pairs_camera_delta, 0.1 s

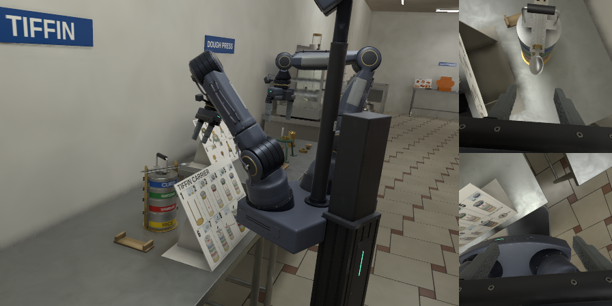R 198 -144 1525, -7 96 26, 76 -12 64, 110. L -120 -58 1507, -39 92 -4, -64 -24 73, 56. Base. Camera 684, 7 -96 -26

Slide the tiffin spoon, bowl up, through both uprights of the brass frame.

R: position x=+0 y=+0 z=+0 | L: position x=+6 y=-4 z=+4 rotation rx=+0.0 ry=-0.1 rz=+0.0 | base forward=+0 left=+0 turn_left=+0.0
